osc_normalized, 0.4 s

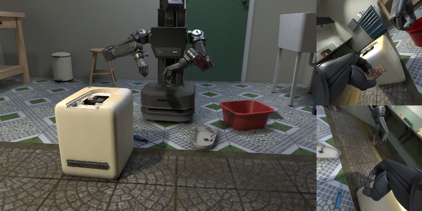R 501 -109 445, 0 0 -100, 81 59 0, 2, tips 15 27 92, 16 45 92, 6 38 54, -9 36 48, -18 35 43. L 644 58 458, 13 -28 -95, -42 85 -31, 17, tips 12 -24 104, 20 -54 105, 5 -54 105, -9 -36 47, -18 -35 43. Base. Camera 2065 215 779, -94 -14 -31, -15 99 0

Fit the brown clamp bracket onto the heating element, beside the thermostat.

[-0.003, -0.002, 0.067, 0.000, 0.000, 0.000, 0.99, 0.000, 0.000, 0.000, 0.000, 0.000, 0.000, 0.000, 0.000, 0.000, 0.000, 0.000, 0.000, 0.000, 0.000, 0.000, -0.004, 0.003, 0.068, 0.000, 0.000, 0.000, 0.94, 0.000, 0.000, 0.000, 0.000, 0.000, 0.000, 0.000, 0.000, 0.000, 0.000, 0.000, 0.000, 0.000, 0.000, 0.000, 0.000, 0.000, 0.000]
